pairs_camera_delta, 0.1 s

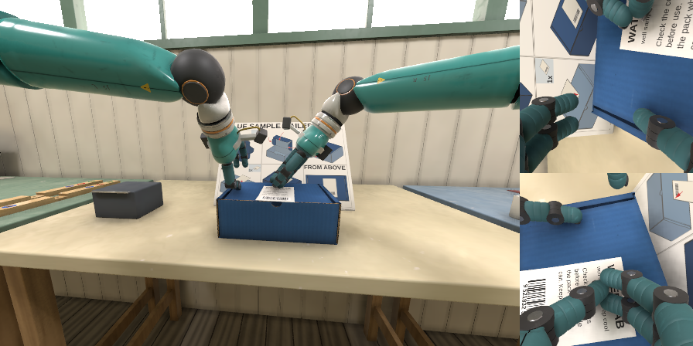R 44 19 437, -60 74 30, 26 -17 95, 0, tips 0 -7 145, 12 3 146, -12 1 144. L -52 1 444, 14 56 81, -5 82 -56, 48, tips 0 33 145, 12 -33 147, -12 -33 147. Base. Camera 999, 0 -98 -17

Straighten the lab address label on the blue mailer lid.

R: position x=+5 y=+11 z=-20 rotation rx=-0.4 ry=+0.0 rz=-0.4 thumb thumb_x=+0 thumb_y=+2 thumb_z=-1 index index_x=+0 index_y=-1 index_z=+0 middle middle_x=+0 middle_y=+3 middle_z=+2 | L: position x=-1 y=+5 z=+2 rotation rx=-0.3 ry=+6.4 rz=-6.9 grip=+12 thumb thumb_x=+0 thumb_y=+12 thumb_z=+1 index index_x=+0 index_y=+0 index_z=+0 middle middle_x=+0 middle_y=+0 middle_z=+0 | base forward=+0 left=+0 turn_left=+0.0
